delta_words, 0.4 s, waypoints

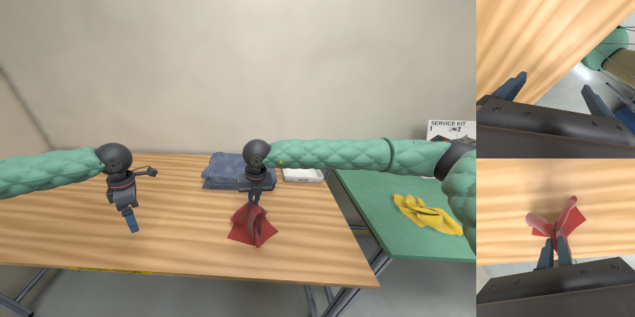R 57 495 462, 0 100 0, 100 0 7, 10. L -336 478 389, 0 100 -9, 45 -8 -89, 108. Base. Head 3 33. Camera 1456, 0 55 84, 100 0 0

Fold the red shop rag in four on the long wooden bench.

R up 21 tipaway 0 close 3 L right 0 B500500500
